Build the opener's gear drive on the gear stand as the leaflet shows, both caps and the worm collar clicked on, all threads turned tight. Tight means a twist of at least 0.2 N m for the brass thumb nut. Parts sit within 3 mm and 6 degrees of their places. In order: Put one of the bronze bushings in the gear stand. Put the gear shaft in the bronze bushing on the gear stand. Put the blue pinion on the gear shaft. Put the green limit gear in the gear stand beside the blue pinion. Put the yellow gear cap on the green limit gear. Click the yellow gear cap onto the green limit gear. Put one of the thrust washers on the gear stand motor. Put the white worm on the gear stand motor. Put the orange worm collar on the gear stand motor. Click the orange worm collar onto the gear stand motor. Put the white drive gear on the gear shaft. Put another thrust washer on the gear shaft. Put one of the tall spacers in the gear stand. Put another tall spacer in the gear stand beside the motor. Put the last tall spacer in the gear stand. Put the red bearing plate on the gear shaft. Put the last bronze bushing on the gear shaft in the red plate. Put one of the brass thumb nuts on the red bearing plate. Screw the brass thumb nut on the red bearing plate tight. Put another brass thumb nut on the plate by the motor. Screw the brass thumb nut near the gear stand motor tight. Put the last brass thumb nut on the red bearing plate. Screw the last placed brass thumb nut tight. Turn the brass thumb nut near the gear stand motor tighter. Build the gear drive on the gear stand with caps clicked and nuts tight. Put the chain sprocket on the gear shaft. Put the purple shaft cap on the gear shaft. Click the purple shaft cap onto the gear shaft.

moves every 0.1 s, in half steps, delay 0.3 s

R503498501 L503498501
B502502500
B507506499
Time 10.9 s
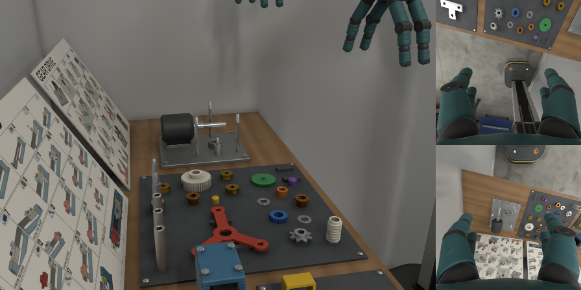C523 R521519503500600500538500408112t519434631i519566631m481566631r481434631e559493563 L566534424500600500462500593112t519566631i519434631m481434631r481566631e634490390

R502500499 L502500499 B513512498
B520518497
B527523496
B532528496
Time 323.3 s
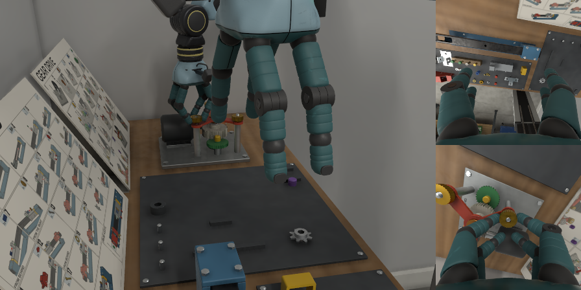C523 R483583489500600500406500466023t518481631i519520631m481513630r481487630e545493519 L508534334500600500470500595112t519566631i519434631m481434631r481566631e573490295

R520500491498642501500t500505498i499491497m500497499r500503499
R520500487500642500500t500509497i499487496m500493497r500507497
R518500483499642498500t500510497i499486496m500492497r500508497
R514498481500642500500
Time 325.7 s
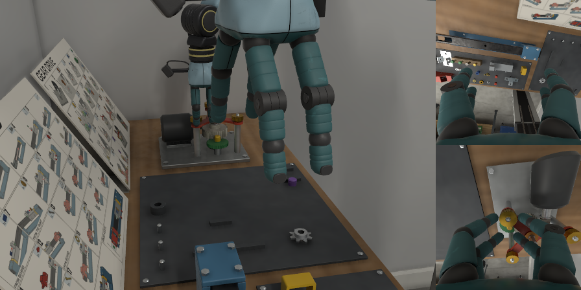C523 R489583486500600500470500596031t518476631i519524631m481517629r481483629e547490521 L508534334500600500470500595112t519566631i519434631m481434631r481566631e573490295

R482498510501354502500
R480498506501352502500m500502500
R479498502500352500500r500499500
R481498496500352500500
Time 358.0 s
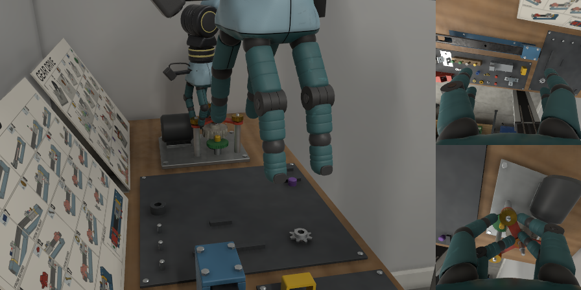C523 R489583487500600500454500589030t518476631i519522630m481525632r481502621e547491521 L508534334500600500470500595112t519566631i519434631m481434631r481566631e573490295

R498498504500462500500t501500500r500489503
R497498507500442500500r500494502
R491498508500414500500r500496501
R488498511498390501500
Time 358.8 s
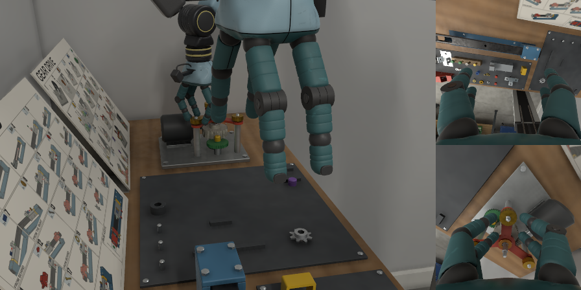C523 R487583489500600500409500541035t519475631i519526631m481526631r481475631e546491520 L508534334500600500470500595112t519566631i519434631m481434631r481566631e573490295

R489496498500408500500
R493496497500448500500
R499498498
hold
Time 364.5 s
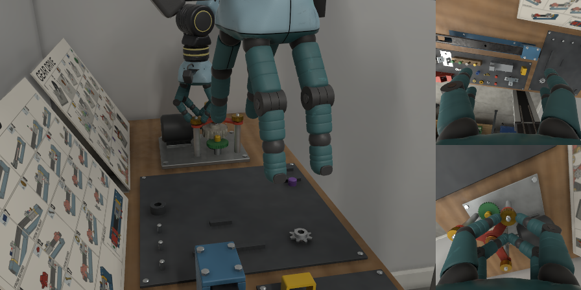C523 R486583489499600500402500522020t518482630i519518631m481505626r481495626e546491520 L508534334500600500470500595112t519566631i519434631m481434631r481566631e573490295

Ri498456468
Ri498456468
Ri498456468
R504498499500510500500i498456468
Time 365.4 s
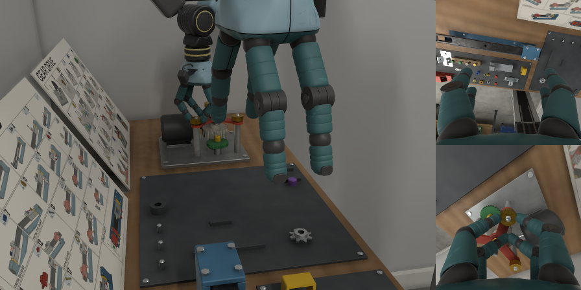C523 R487583489499600500408500539020t518482630i519518631m481505626r481495626e546491520 L508534334500600500470500595112t519566631i519434631m481434631r481566631e573490295

Ri498456468
Ri497456468
R503498501500504500500i497456468
R504498499500516500500i497456468
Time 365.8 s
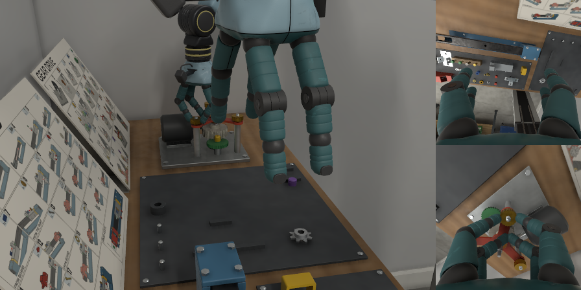C523 R487583489499600500410500544020t518482630i519518631m481505626r481495626e546490520 L508534334500600500470500595112t519566631i519434631m481434631r481566631e573490295

R506498498500528500500i497456468
R506498498500526500500i497456468
R506498498500518500500i497456468
Rt501529485i497456468
Ri497456468
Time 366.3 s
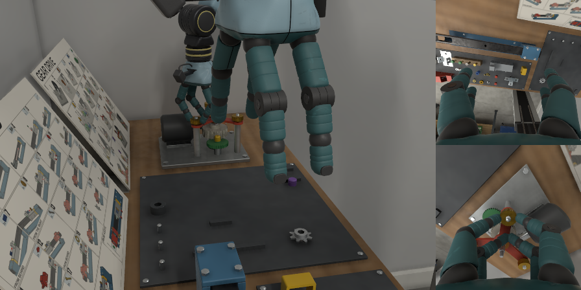C523 R487583488499600500415500553020t518482630i519518631m481505626r481495626e547490521 L508534334500600500470500595112t519566631i519434631m481434631r481566631e573490295

Ri497456468
Ri497456468
R504498499500510500500i497455468
R505498497500524500500i497455468
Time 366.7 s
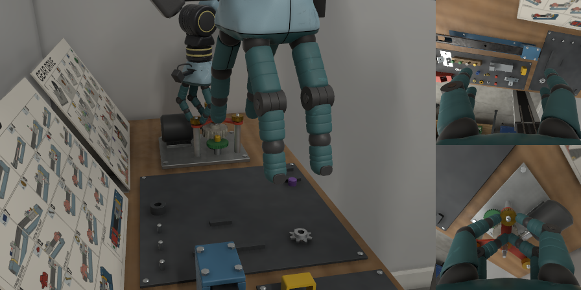C523 R488583488499600500417499556020t518482630i519518631m481505626r481495626e547490521 L508534334500600500470500595112t519566631i519434631m481434631r481566631e573490295

R505496497500530500500i497455468
Ri497456468
R504498499500512500500i496456468
Ri496456468
Ri496456468
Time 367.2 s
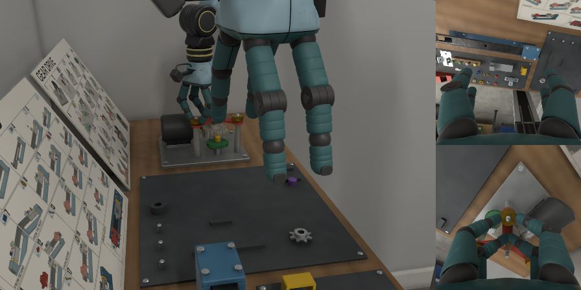C523 R488583488499600500424499564020t518482630i519518631m481505626r481495626e547490521 L508534334500600500470500595112t519566631i519434631m481434631r481566631e573490295

Ri496456468
R502498499500504500500i496456468
R505498497500518500500i496456468
R507498496500530500500i496456468
R505498497500528500500i496456468
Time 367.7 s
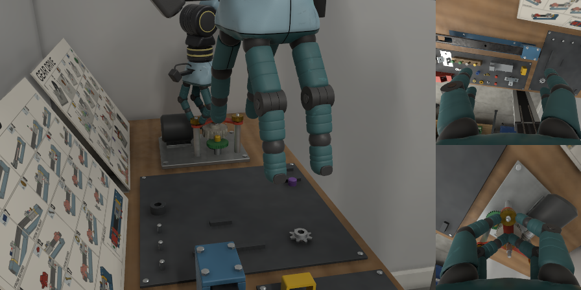C523 R488583488499600500425499566020t518482630i519518631m481505626r481495626e547490521 L508534334500600500470500595112t519566631i519434631m481434631r481566631e573490295

Ri496456468
Ri496456468
Ri496456468
Ri496456468
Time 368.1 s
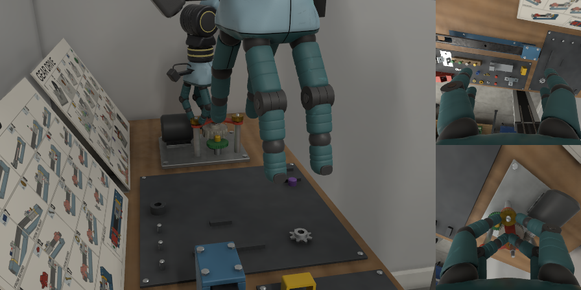C523 R488583488500600500434499575020t518482630i519518631m481505626r481495626e547490521 L508534334500600500470500595112t519566631i519434631m481434631r481566631e573490295

Ri496456468
R503498498500512500500i495456468
R505498497500526500500i495456468
R507498496500530500500i495456468
R505498497500524500500i495456468
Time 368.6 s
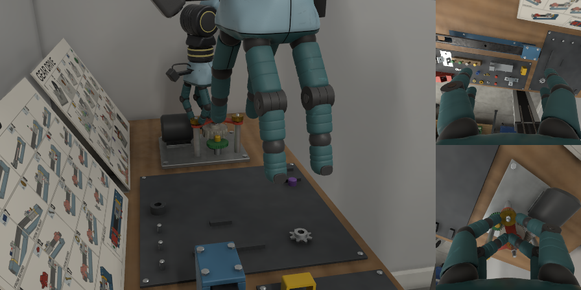C523 R488583487500600500436499577020t518482630i519518631m481505626r481495626e547490521 L508534334500600500470500595112t519566631i519434631m481434631r481566631e573490295

Rt502528485i495456468
Ri495456468
Ri495456468
Ri495456468
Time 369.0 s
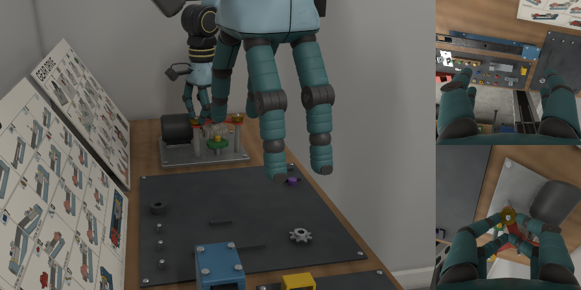C523 R489583487500600501447499585020t518482630i519518630m481505626r481495626e547490521 L508534334500600500470500595112t519566631i519434631m481434631r481566631e573490295

R498496497498504501500i495456468
R499496496498516501500i495456468
R500496493498528501500i495456468
R500496493500526500500i495456468
R498496494500518500500i495456468
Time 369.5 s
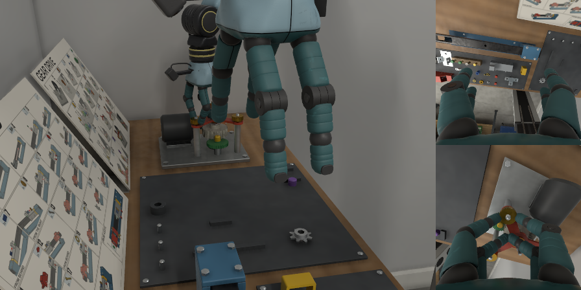C523 R490583487500600500451500587019t519482630i519518630m481505626r481495626e547490521 L508534334500600500470500595112t519566631i519434631m481434631r481566631e573490295

Ri495457468
Ri495457468
Ri495457468
Ri495457468
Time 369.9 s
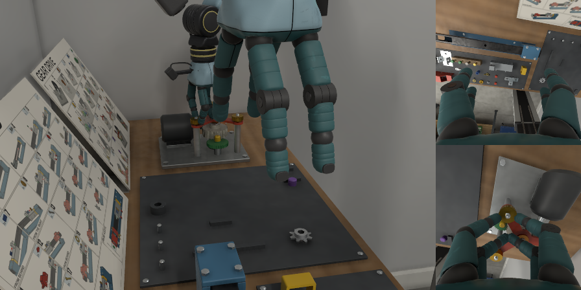C523 R490583487501600501459500591018t519482630i519517630m481505626r481495626e547491521 L508533334500600500470500595112t519566631i519434631m481434631r481566631e573490295

Rt500515494i498475488m500483490r500517490
Rt500499500i500500499m500501500r500501500
Rt500498500i500502500m500502500r500498500
Rt500496500i500504500m500504500r500496500
Rt500494500i500506500m500511501r500488501
Rt500493501i500506500m500514503r500486503
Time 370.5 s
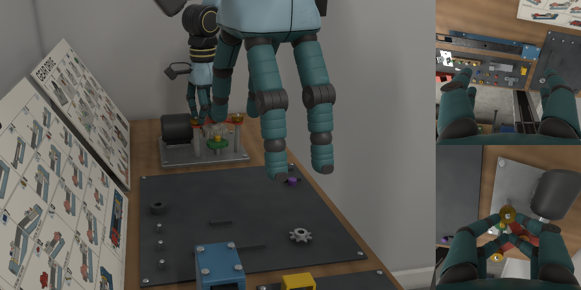C523 R489583487500600500460500591025t519479630i519520631m481507627r481493627e547491521 L508534334500600500469500595112t519566631i519434631m481434631r481566631e573490295

Rt500496501m500514503r500486503
Rt500500501m500510503r500490503
Ri500501500m500506502
Rm500504501r500496501
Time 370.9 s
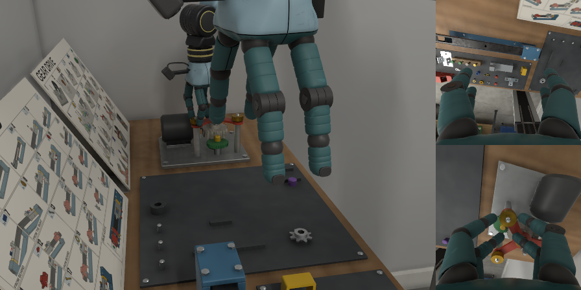C523 R489583486500600500460500591036t518473631i519525631m481519629r481481629e547490521 L508534334500600500469500595112t519566631i519434631m481434631r481566631e573490295

hold
hold
hold
hold
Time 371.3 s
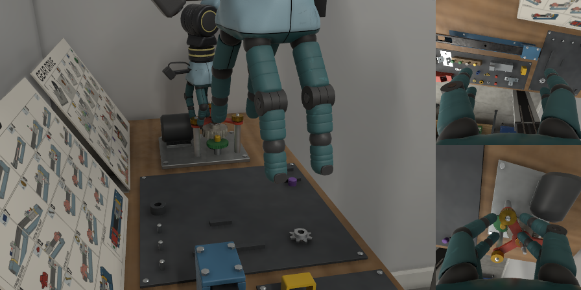C523 R489583486500600500460500591035t518475631i519526631m481525631r481475631e547490521 L508534334500600500470500595112t519566631i519434631m481434631r481566631e573490295

R504484499501496502500
R503470501501490502500
R502458503500480500500
R501454509500470500500
R502456518500462500500
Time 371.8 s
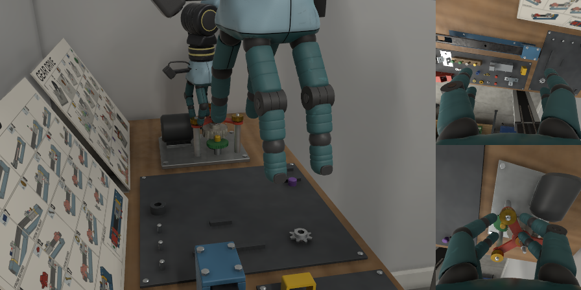C523 R489581487500600501458499591035t518475631i519526631m481525631r481475631e547489521 L508534334500600500470500595112t519566631i519434631m481434631r481566631e573490295

R504460527500458500500
R504466534500454500500
R504472538500454500500
R505478540500454500500
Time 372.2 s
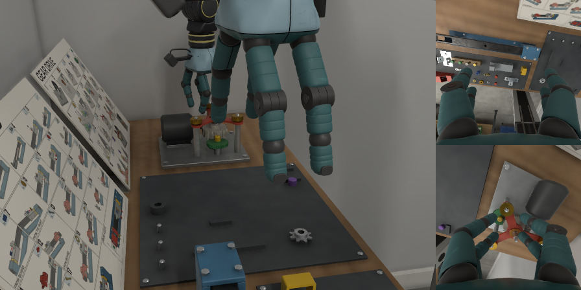C523 R489574489499600500441499581035t518475631i519526631m481525631r481475631e549483523 L508534334500600500470500595112t519566631i519434631m481434631r481566631e573490295

R506482542500454500500
R505484540500452500500
R505488540500452500500
R505492540500454500500
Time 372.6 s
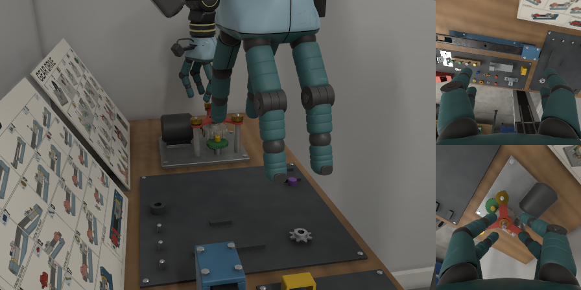C523 R490570497499600500419499559035t518475631i519526631m481525631r481475631e551477524 L508534334500600500470500595112t519566631i519434631m481434631r481566631e573490295

R505496540500454500500
R505498543502454499500
R504502541500452500500
R504506538500452500500
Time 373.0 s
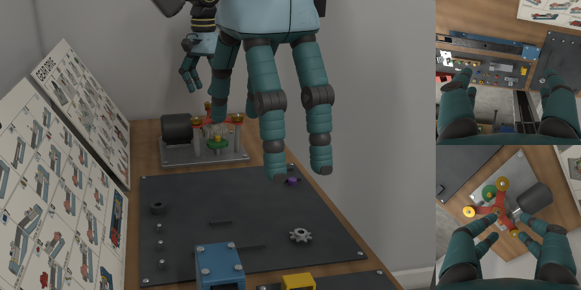C523 R490569503499600500407499538035t518475631i519526631m481525631r481475631e552473525 L508534334500600500470500595112t519566631i519434631m481434631r481566631e573490295

R504510538501454502500
R503514537501454502500
R503516537503454501500
R505520535500454500500
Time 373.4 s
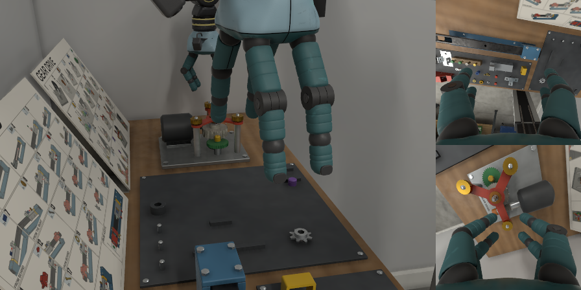C523 R490570510499600499401499511035t518475631i519526631m481525631r481475631e553472525 L508534334500600500470500595112t519566631i519434631m481434631r481566631e573490295

R505520535500456500500
R505522533500460500500
R505520528501466502500
R504520517501474502500
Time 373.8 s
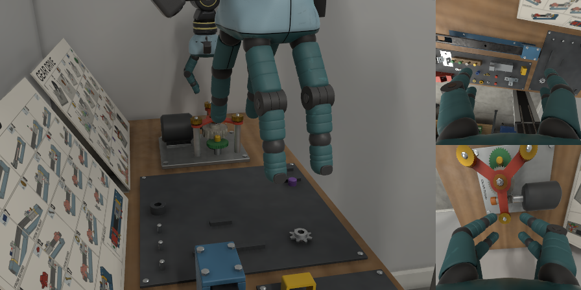C523 R491573516500600499401499484035t518475631i519526631m481525631r481475631e553473525 L508534334500600500470500595112t519566631i519434631m481434631r481566631e573490295

R503518508501482502500
R501522502
R502526499
R503530498
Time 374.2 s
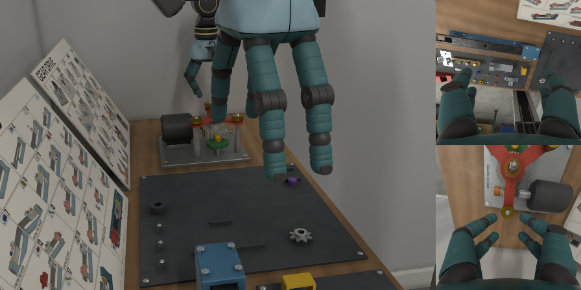C523 R491577520499600499405499468035t518475631i519526631m481525631r481475631e552475525 L508534334500600500470500595112t519566631i519434631m481434631r481566631e573490295

R504528499
R504520499
hold
hold
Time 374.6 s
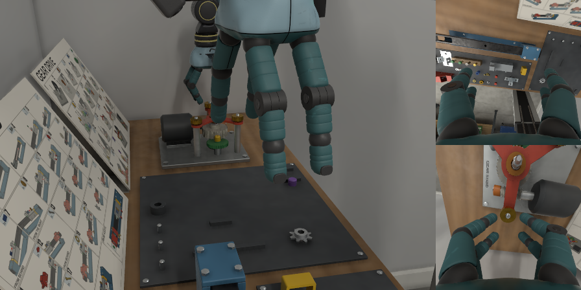C523 R491582520499600499406499466035t518475631i519526631m481525631r481475631e551479524 L508534334500600500470500595112t519566631i519434631m481434631r481566631e573490295

hold
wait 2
R502498499t500506500i500495500m500494500r500505500
Rt500511500i500489500m500489500r500511500
Ri500489500
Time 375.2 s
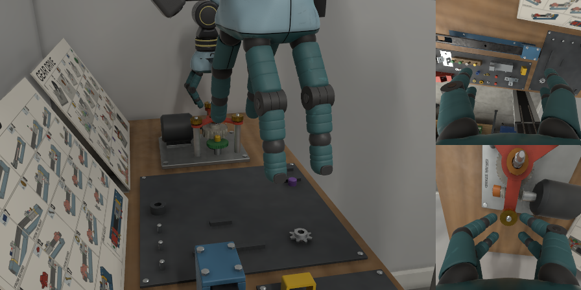C523 R491583520499600500406499466035t518475631i519526631m481525631r481475631e551480524 L508534334500600500470500595112t519566631i519434631m481434631r481566631e573490295

Rt500507498i500489497m500489497r500511497
Rt500517491i500473487m500476487r500524488
Rt500527484i500460474m500465475r500535476
Rt500527485m500470479r500529479
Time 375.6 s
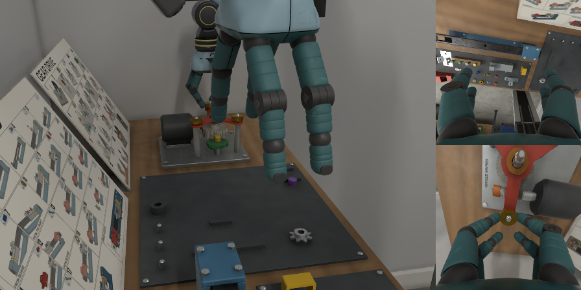C523 R491583520499600500406499466023t518481632i519520632m481515631r481485630e551480524 L508534334500600500470500595112t519566631i519434631m481434631r481566631e573490295

Rt500528485i500460473r500525482
Rr500525482
hold
Ri500459472
hold
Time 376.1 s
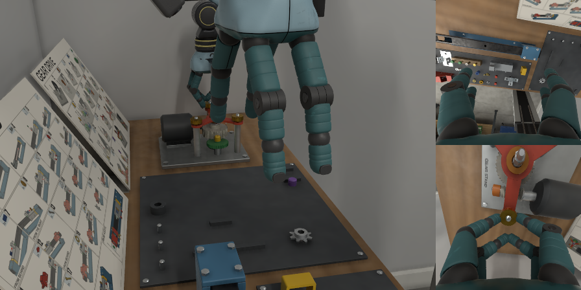C523 R491584520499600500406499466020t518482630i519518630m481505625r481495625e551480524 L508534334500600500470500595112t519566631i519434631m481434631r481566631e573490295

hold
R506496498500518500500
R509496499500532500500
R508496497500530500500
R506496498
R503496498
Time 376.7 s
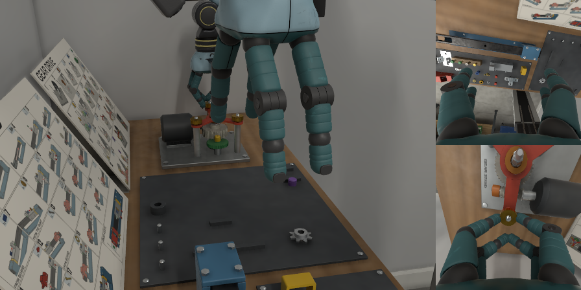C523 R491584520499600500404499474020t518482630i519518630m481505625r481495625e551479524 L508534334500600500470500595112t519566631i519434631m481434631r481566631e573490295

hold
hold
R506496498499518498500
R508496497499532498500
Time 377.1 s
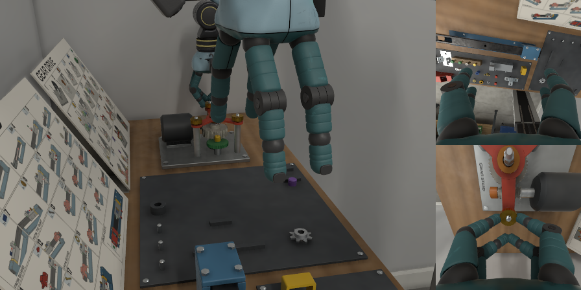C523 R492584520499600500402499481020t518482630i519518630m481505625r481495625e551479524 L508534334500600500470500595112t519566631i519434631m481434631r481566631e573490295

R508496497500532500500
hold
R503496498
hold
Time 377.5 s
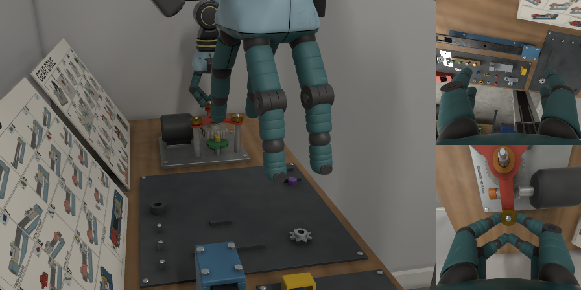C523 R492584520499600500400499494020t518482630i519518630m481505625r481495625e551479524 L508534334500600500470500595112t519566631i519434631m481434631r481566631e573490295

hold
R505496497500518500500
R508496497500532500500
R508496497500530500500
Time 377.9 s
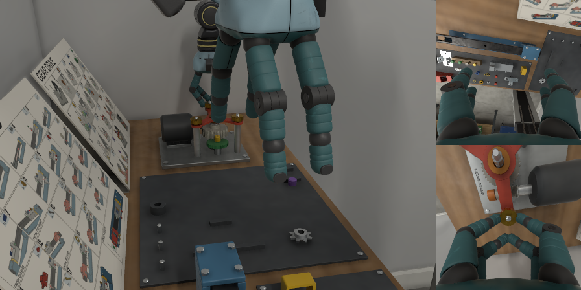C523 R492584520499600500400499497020t518482630i519518630m481505625r481495625e551479524 L508534334500600500470500595112t519566631i519434631m481434631r481566631e573490295

hold
hold
hold
hold
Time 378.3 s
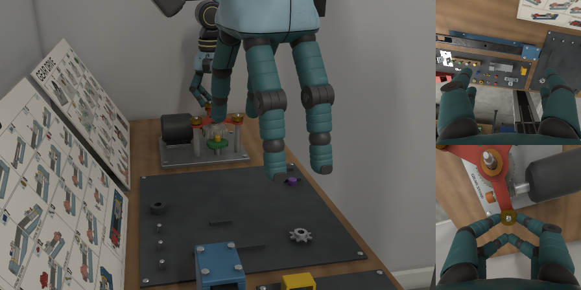C523 R493584520499600500401499511020t518482630i519518630m481505625r481495625e552478525 L508534334500600500470500595112t519566631i519434631m481434631r481566631e573490295

R505496497500518500500
R508496497500534500500
R508496497500532500500
hold
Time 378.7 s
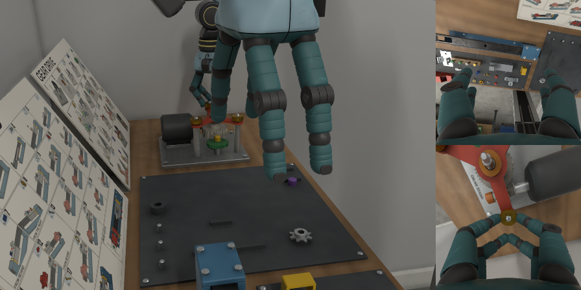C523 R493584520499600500401499514020t518482630i519518630m481505625r481495625e552478525 L508534334500600500470500595112t519566631i519434631m481434631r481566631e573490295

Rt501527486i499459471
hold
hold
R505496497500518500500
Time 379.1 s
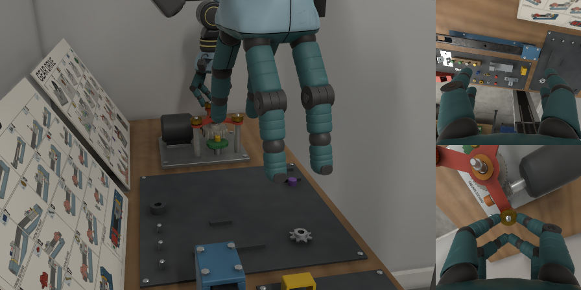C523 R494584520499600501404499528020t518482630i519518630m481505625r481495625e552477525 L508534334500600500470500595112t519566631i519434631m481434631r481566631e573490295

R507496496500532500500
R507496496500532500500
hold
hold
